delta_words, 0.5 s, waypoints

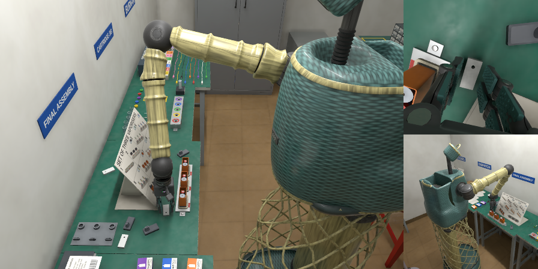R -151 1063 906, 0 100 0, -99 0 -12, 35. Base. Camera 1104, 0 60 80, 100 0 0

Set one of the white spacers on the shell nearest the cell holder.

R down 18 tipaway 0 B500500500
